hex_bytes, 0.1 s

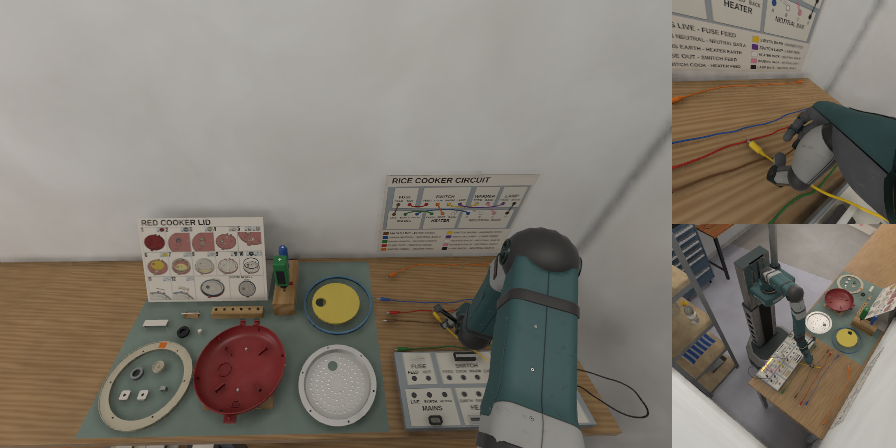R 356 875 536, -26 91 33, 77 0 63, 12, tips 17 28 106, 18 66 108, 6 44 74. Base. Camera 940, 0 66 75, 100 0 0

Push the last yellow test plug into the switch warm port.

81E8178467E0867831DE7800800800800800800800800800800800800
